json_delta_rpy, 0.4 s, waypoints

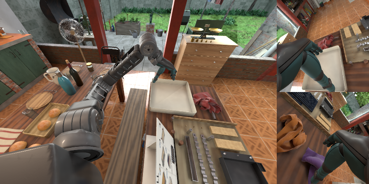R 398 -685 1022, 22 -14 -96, 53 85 0, 96, tips 15 -12 123, 21 106 124, 4 106 125, -13 107 122. L 422 476 1227, 0 0 -100, -100 0 0, 96, tips 15 12 123, 21 -106 124, 4 -106 125, -13 -107 122. Base. Head 77 46. Camera 179 78 1588, 16 67 -72, 97 -23 0

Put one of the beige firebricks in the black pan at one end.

{"right": {"position": {"x": -0.5, "y": 0.0, "z": -0.4}, "rotation": {"roll": 0.0, "pitch": -0.1, "yaw": 0.0}, "thumb": {"thumb_x": -0.1, "thumb_y": 0.1, "thumb_z": 0.0}, "index": {"index_x": 0.0, "index_y": -0.1, "index_z": 0.0}, "middle": {"middle_x": 0.0, "middle_y": -0.1, "middle_z": 0.0}, "ring": {"ring_x": 0.0, "ring_y": -0.1, "ring_z": 0.0}}, "left": {"position": {"x": -0.2, "y": 0.1, "z": -0.1}, "rotation": {"roll": 0.1, "pitch": 0.1, "yaw": 0.0}}, "base": {"forward": 41.5, "left": 106.1, "turn_left": 4.5}}
